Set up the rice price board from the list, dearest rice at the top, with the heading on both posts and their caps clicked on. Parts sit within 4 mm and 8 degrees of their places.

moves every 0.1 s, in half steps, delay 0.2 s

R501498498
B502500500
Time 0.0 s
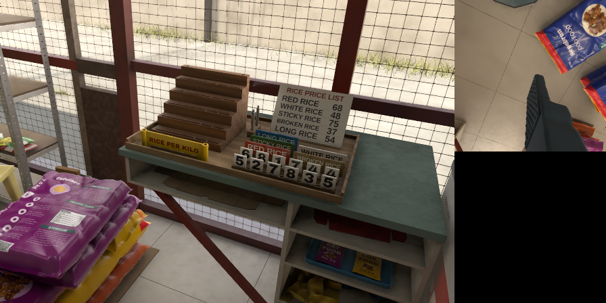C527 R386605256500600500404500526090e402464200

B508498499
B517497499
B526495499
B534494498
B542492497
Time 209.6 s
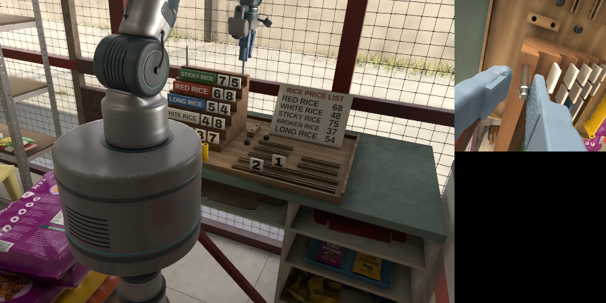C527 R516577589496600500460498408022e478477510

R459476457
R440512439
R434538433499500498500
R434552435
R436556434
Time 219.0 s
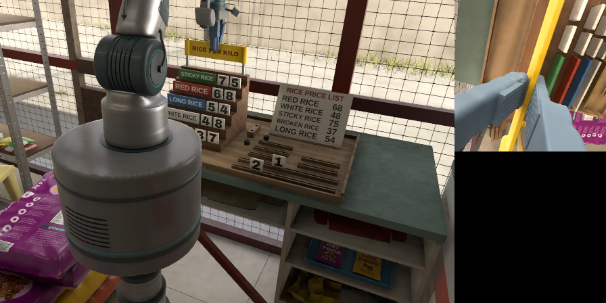C527 R489575602500600499460499408004e465477516

R500510496
R500510496
R499508498
R499508498
R499508498
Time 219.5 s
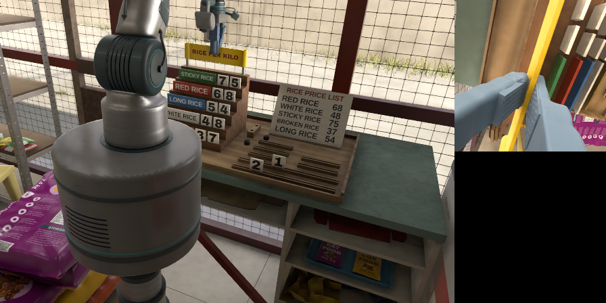C527 R489578602500600499460499408004e465478517

R501508497
R501508497
R501508497
R499508498
R499508498
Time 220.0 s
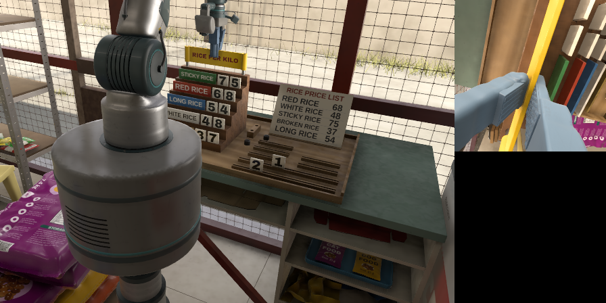C527 R489581602500600499460499408004e466479518

R500508496
R500508496
R501508497
R499510498
R499506498
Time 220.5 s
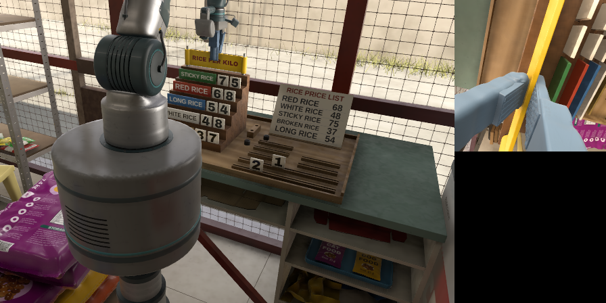C527 R489584602500600499460499408004e466480518

hold
hold
R501500497500500500510
R501500497500500500508
hold
hold
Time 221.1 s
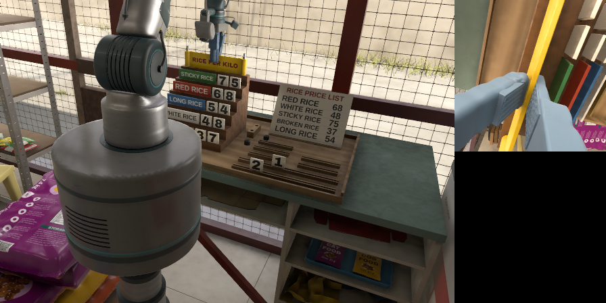C527 R489585602500600499460499408008e466480519

R498490496
R498478495
R499458494
R501436493
R515442474
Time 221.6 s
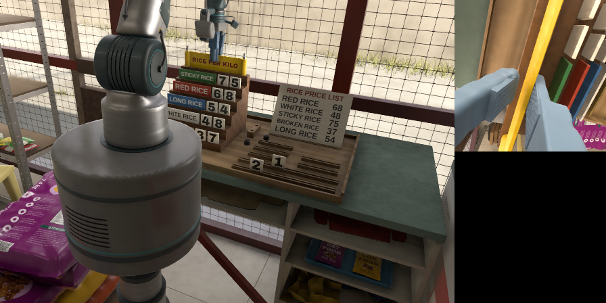C527 R489583602500600499460499408014e466479517

R533476442
R549512417501500502519
R553534411
R553542411500500500500
R552546414
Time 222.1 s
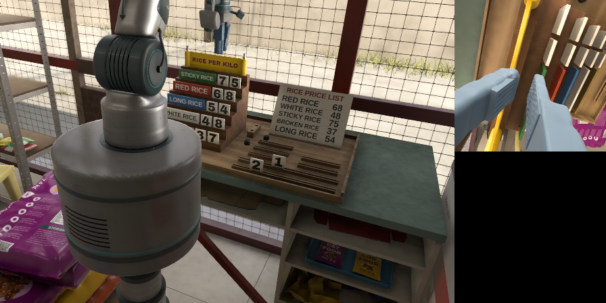C527 R496577590499600500460499408014e468471507

R550546415
R550548415
R549552418
R546558421
R541568428
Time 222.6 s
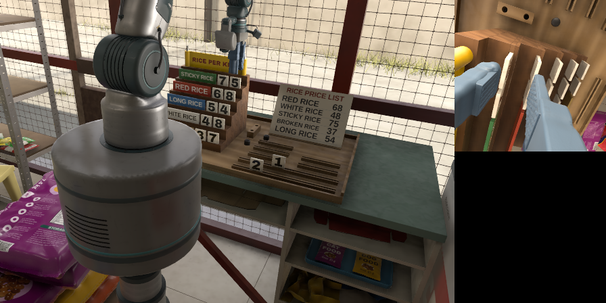C527 R510590568499600500461500408033e475468499

R536578437
R529588450501500497500
R519596463
R509600476
R503598488
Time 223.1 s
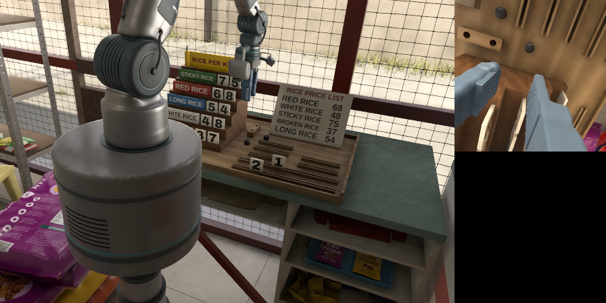C527 R520611552499600500461500408033e485474502

R500588496500500500500
R499572498
R497554499
R497536499
R497518499
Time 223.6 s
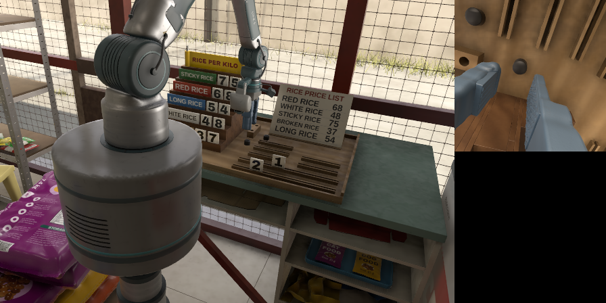C527 R521634550499600500461500408033e494487512

hold
hold
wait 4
R498498501
hold
hold
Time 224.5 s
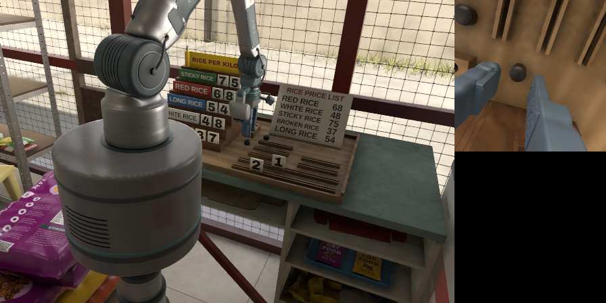C527 R521638550500600500461500408033e495489513

hold
R497508499
R498520501
R499532503499500498500
R500538504
R499534503
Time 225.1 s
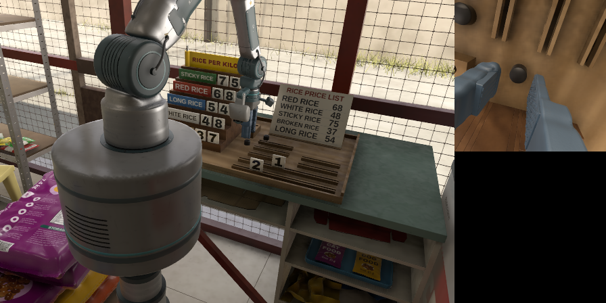C527 R521641550500600500461500408033e496492515

R500522500500500500477
R500508500
hold
R498498501
hold
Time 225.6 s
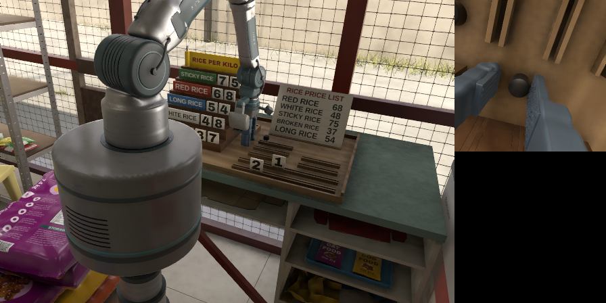C527 R521648551500600500461500408026e497496518

hold
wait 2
R497486499
R497470499
R497444499
R499424498
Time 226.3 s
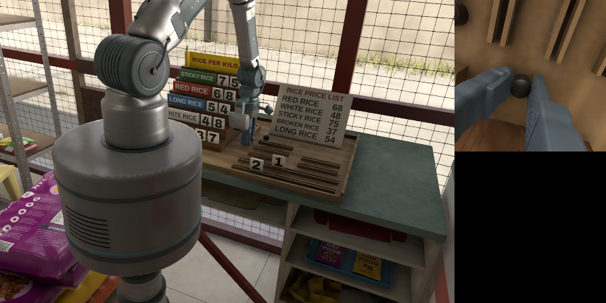C527 R521646551500600500461500408020e496495517

R500404500
R498394501
R495388509
R495390518
R494392527
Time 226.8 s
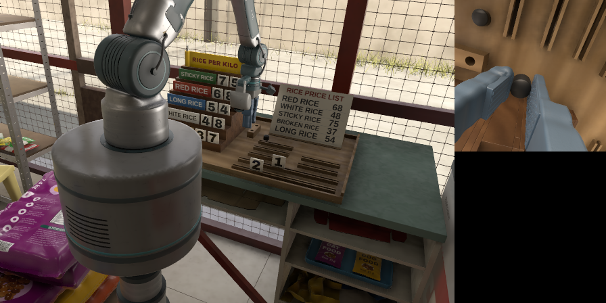C527 R521624551500600500461500408020e488479506

R494394535498500501500
R491398545
R490402552
R490404557
R490406561
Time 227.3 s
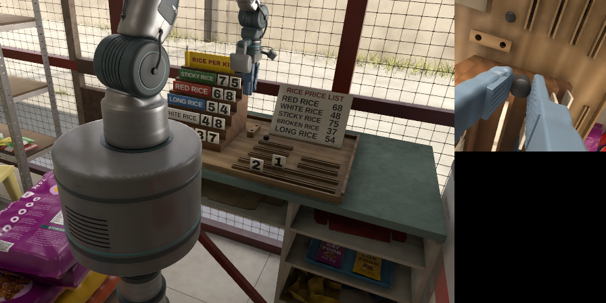C527 R519597561500600499461499408020e479470499

R490410563499500503500
R489412564
R490414563
R489422559500500500500
R491444554
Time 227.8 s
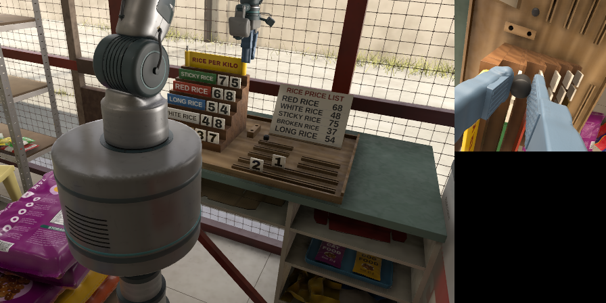C527 R517573577499600498460498408020e475470502

R491470545
R495496528
R498512510
R497512499
hold
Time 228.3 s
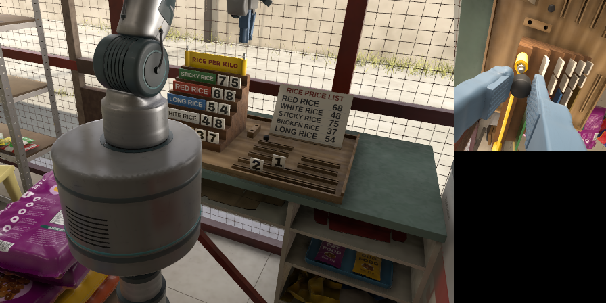C527 R515564589499600498460498408020e475474507

R499498498
hold
hold
hold
hold
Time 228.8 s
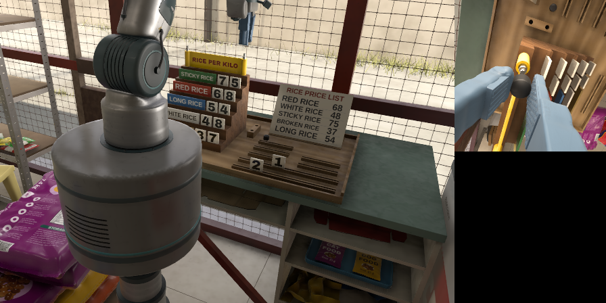C527 R515565589499600498460498408020e475474507

R498502496
R498508496503500501500
R501510497
R501508497
R498508496
R498508496
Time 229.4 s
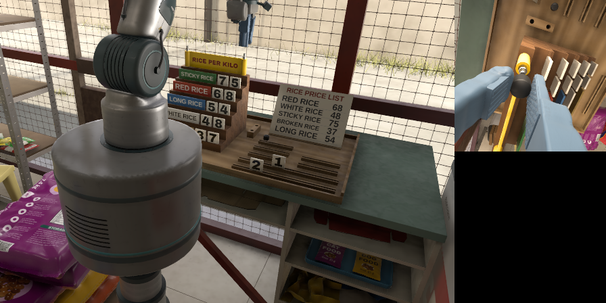C527 R515567588499600499460499408020e476474507

R499508498
R499508498
R499508498
R499506498
R499506498
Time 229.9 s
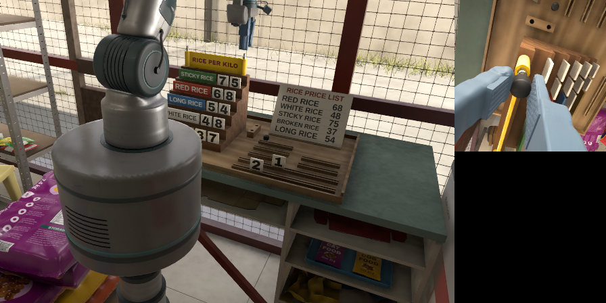C527 R515570588499600499460499408020e476474508

R497508497
R497508497
R499508498
R499508498
R499508498
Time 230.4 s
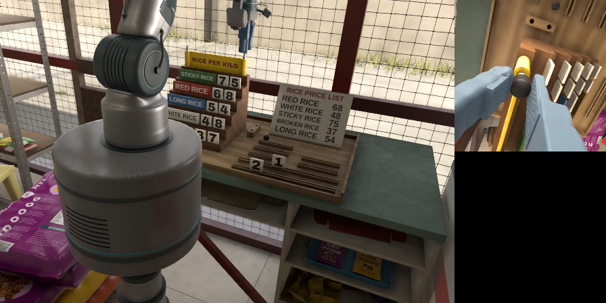C527 R515572588499600499460499408020e476475508

R498508496
R498508496
R499504498
hold
R499498498
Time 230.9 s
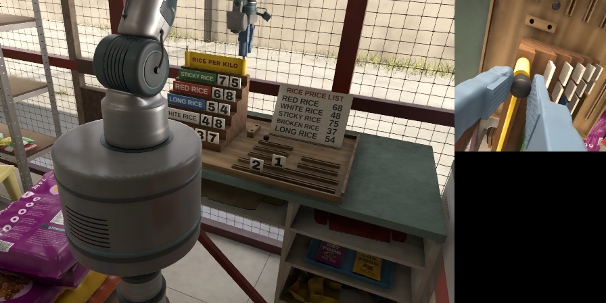C527 R515575588499600499460499408020e477475509

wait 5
R497502499
R497508499
R499514498
R499518498
R498522496
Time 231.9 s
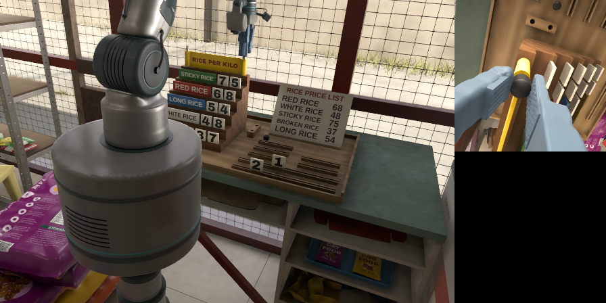C527 R515575588499600500460500408020e477475509

R498526496
R498526496
R497526497
hold
hold
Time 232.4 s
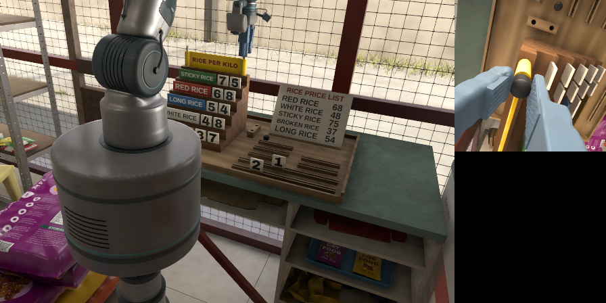C527 R516575589500600501460500408020e477476509

R498512495
R498502495499500503510
R498498495
hold
hold
hold
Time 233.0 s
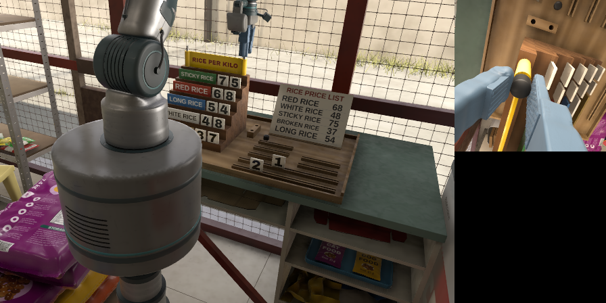C527 R516575588499600500460500408030e477475509

hold
hold
R497486497
R498472495
R504452489
R515448480
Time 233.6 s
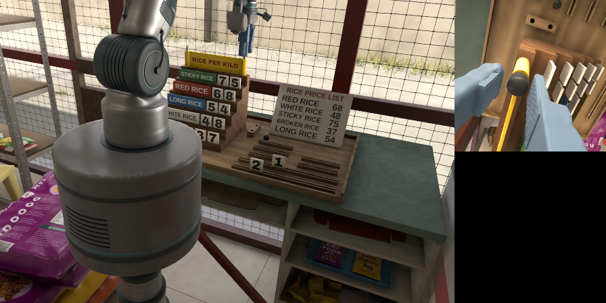C527 R515573588498600500460499408030e476474508

R537480460
R555522441497500499503
R563552433
R560562437
R552572440
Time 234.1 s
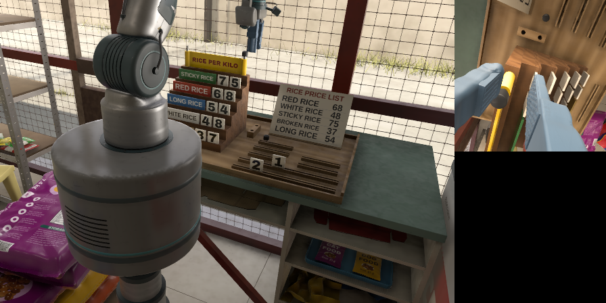C527 R526573577499600499460499408033e480472502

R547578447
R539586455
R532592464
R520598476
R511602484
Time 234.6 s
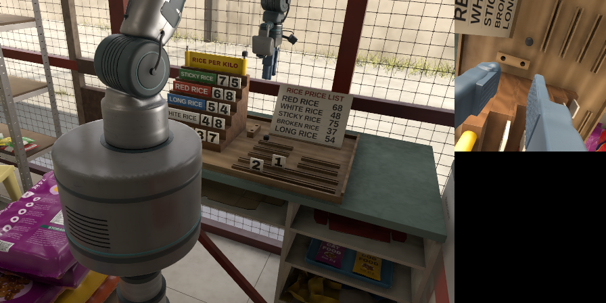C527 R538595565498600499460499408033e489477503

R503604492
R498602496
R497598499
R497592499
R498578501
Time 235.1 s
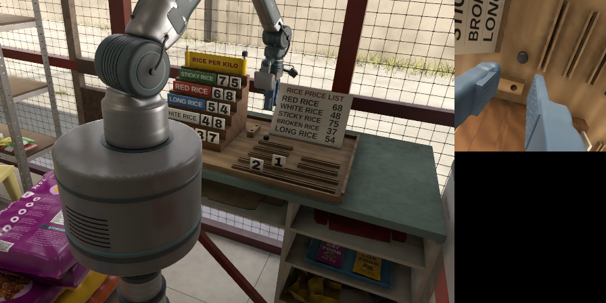C527 R540622563498600499461498408033e498490511

R497562499
R497542499
R497526499
R497510499
hold
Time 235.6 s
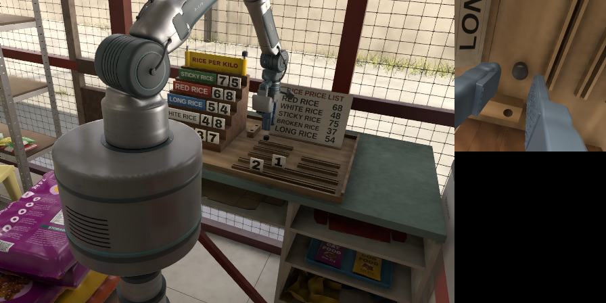C527 R540638563499600499460498408033e502499516

hold
hold
R499508498502500499500
R499520498
R497532499501500497500
R498538501
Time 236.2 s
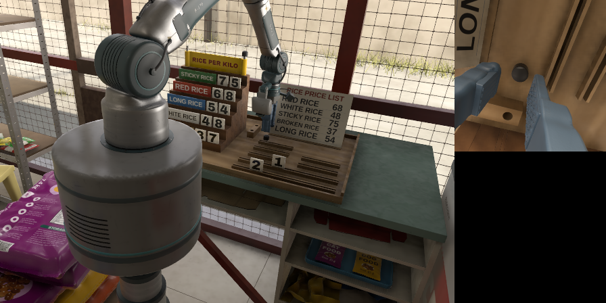C527 R540640563499600500460499408033e503500517

R498532501
R498522501502500499477
R499508503
hold
hold
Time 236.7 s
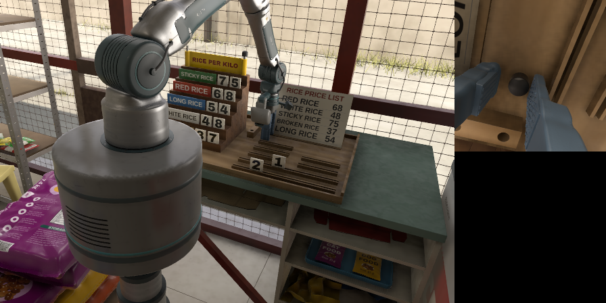C527 R540648563500600500461500408033e504505519

hold
hold
hold
R499484498
R499468498
R497442499
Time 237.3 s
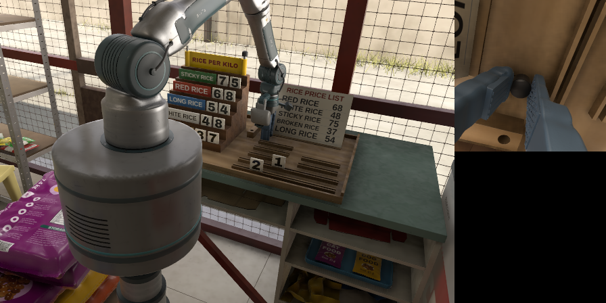C527 R540648563500600500461501408020e504505519

R497420499
R497400499
R497390499
R493386499
R487386499498500501500
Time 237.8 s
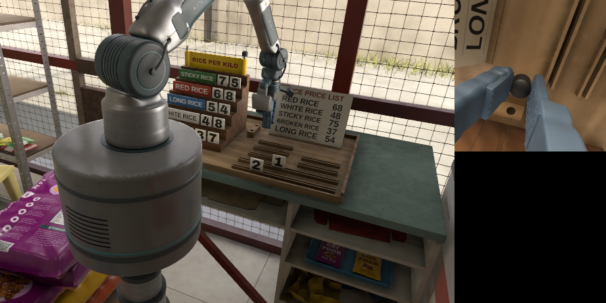C527 R540629563501600501461501408020e499491512

R471390499
R457396501
R435410502
R417424504
R404438511498500501500
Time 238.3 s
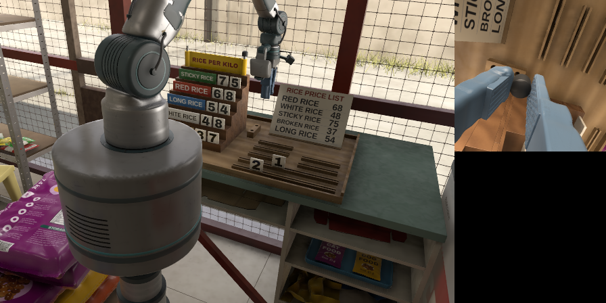C527 R534601564501600501460501408020e486475503

R400446520
R401452533499500503500
R406452544499500503500
R412452554
R416452561
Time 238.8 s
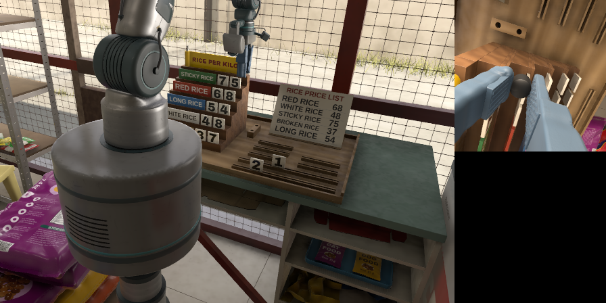C527 R509586569501600499460500408020e471467499

R420454566
R422454567499500503500
R423454569
R424454571
R424452571
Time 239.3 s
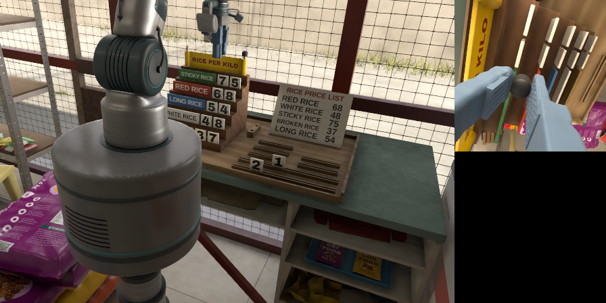C527 R488574586500600498460498408020e463469505

R426452570
R428456569
R432464565
R443482554
R457502541501500502500
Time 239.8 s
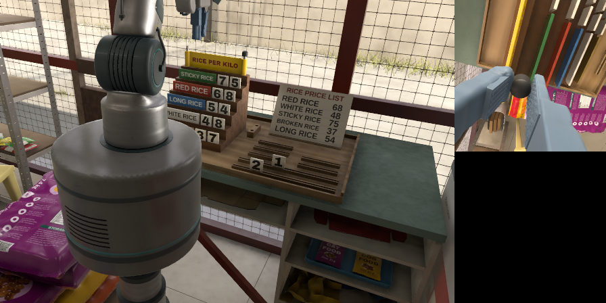C527 R468563605500600498460498408020e455475515

R477516521
R492520506500500500500
R501512497
hold
hold
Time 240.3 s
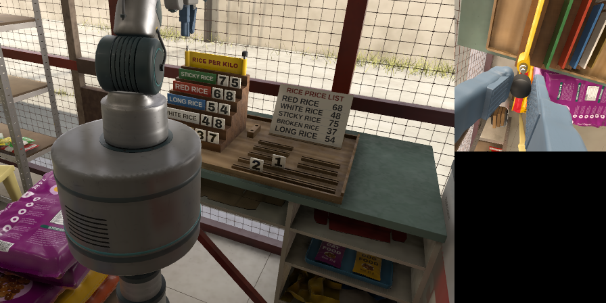C527 R460565613500600497460498408020e453480521

hold
hold
hold
R502498495
R504498494
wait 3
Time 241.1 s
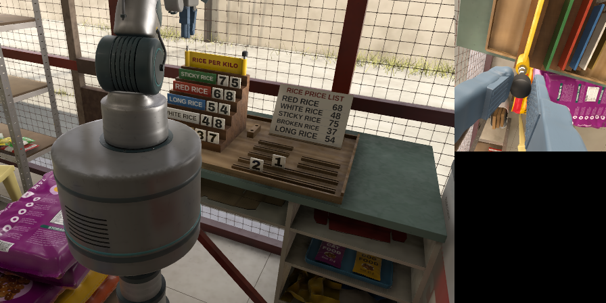C527 R461565612500600498460498408020e453480521

R500500496501500502500
R500504496
R503506497503500501500
R501508497503500501500
R501508497
R500508496
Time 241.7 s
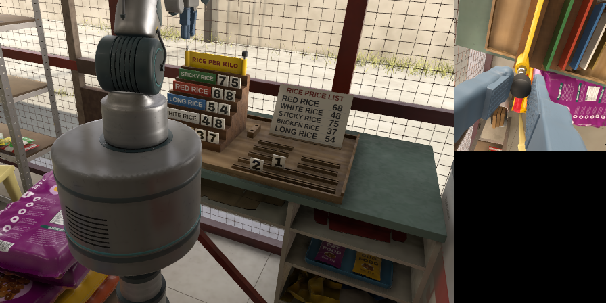C527 R461567612499600499460498408020e453479520

R503508497
R501508497
R501508497
R500508496
R502506495
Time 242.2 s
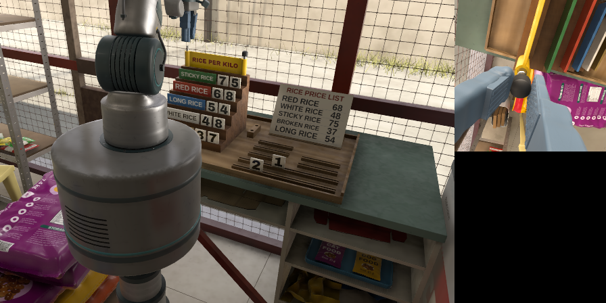C527 R460570612499600499460498408020e453480521

R501506497
R501508497
R501508497
R501508497
R501506497
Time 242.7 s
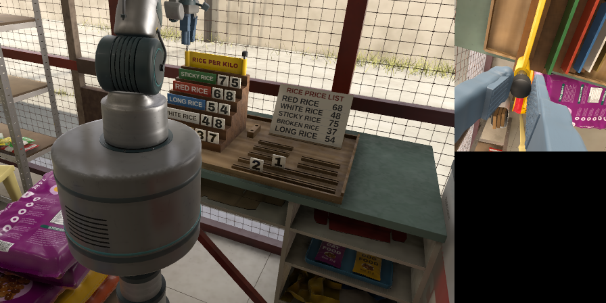C527 R460572612499600499460498408020e454481521

R500506496
R500506496
R501506497
hold
R501498497
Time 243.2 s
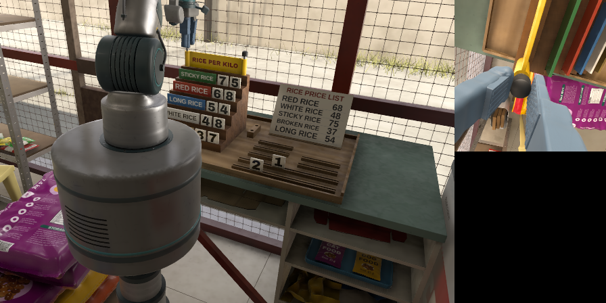C527 R460575612499600499460498408020e454481522

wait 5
R503502497
R503508497
R502512495
R500518496
R500522496
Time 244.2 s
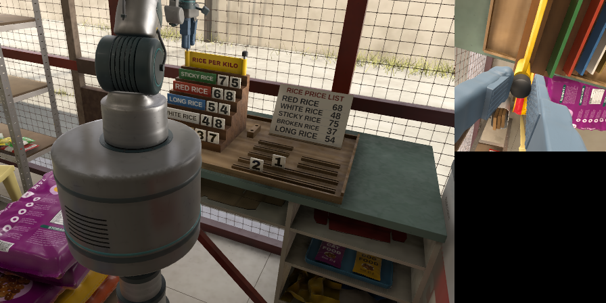C527 R461575612499600500460499408020e454481522

R500526496
R500528496
R500526496
hold
hold
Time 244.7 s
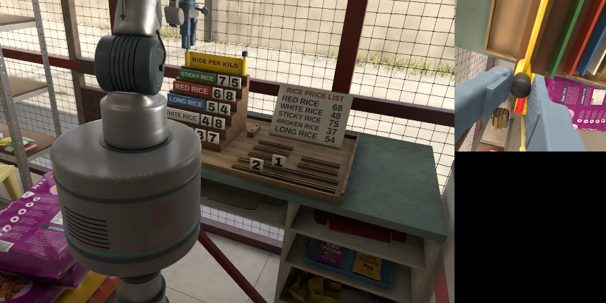C527 R461575612499600500460500408020e454482522

R499512494
R499500494496500502510
R500498496
hold
hold
R499492494
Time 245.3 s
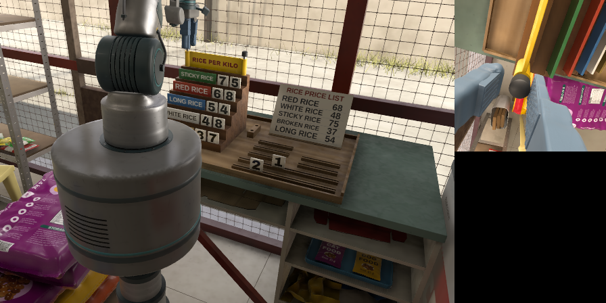C527 R461576612498600498460498408030e454482522

R499482494
R501470493
R501448488
R505432481
R510428454
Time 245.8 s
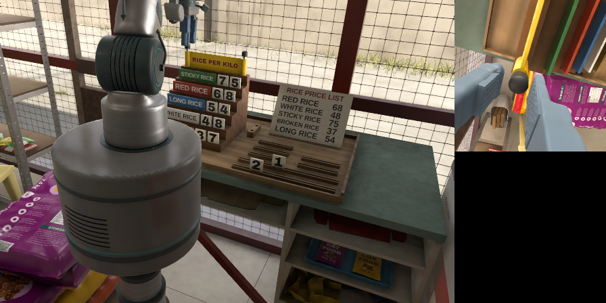C527 R460570611498600499460498408030e454479520

R516434427499500498500
R520440406
R520448402
R521458403
R520466411499500498500
